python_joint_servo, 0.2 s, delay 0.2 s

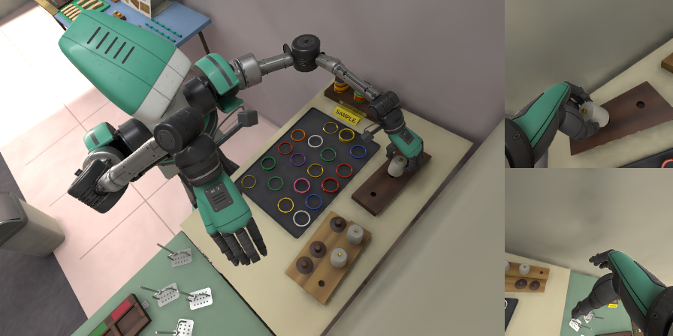R joints 133 6 -76 52 -106 102 -128, 586 -17 472, 0 0 -100, 99 -17 0, 96, tips 15 -12 123, 21 106 124, 4 106 125, -13 107 122, -28 104 102. L joints 90 76 -79 82 77 -56 18, 592 495 118, 0 0 -100, -99 -16 0, 38, tips 15 -20 124, 21 -74 125, 3 -73 125, -12 -66 122, -28 -68 109. Torso joints 204. Base. Camera 799 -31 985, -51 16 -85, 58 79 -20
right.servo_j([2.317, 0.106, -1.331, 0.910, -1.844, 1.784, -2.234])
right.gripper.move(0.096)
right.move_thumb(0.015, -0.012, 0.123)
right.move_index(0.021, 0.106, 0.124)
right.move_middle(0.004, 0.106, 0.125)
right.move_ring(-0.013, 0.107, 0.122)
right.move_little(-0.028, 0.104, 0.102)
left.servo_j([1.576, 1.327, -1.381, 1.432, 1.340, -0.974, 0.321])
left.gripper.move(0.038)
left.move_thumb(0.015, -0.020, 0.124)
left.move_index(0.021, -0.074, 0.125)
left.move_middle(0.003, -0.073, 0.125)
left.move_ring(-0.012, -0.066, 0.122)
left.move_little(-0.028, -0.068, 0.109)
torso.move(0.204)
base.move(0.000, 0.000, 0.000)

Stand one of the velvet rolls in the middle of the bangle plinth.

right.servo_j([2.317, 0.106, -1.331, 0.911, -1.844, 1.784, -2.234])
left.servo_j([1.535, 1.333, -1.394, 1.444, 1.319, -0.919, 0.342])
left.gripper.move(0.024)
left.move_thumb(0.017, -0.049, 0.115)
left.move_index(0.020, -0.055, 0.120)
left.move_middle(0.005, -0.061, 0.121)
left.move_ring(-0.012, -0.067, 0.122)
left.move_little(-0.028, -0.069, 0.109)
